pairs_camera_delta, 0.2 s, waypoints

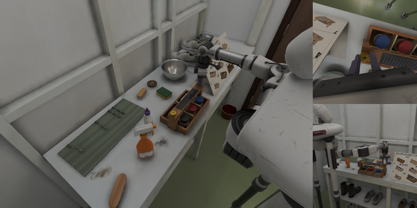R 267 -129 1059, 3 71 70, -19 69 -70, 27. Base. Camera 795, -3 -71 -70

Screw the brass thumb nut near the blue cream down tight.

position x=+0 y=+0 z=+0 rotation rx=+0.8 ry=+10.8 rz=+11.1 grip=+12 | base forward=+0 left=+0 turn_left=+0.0
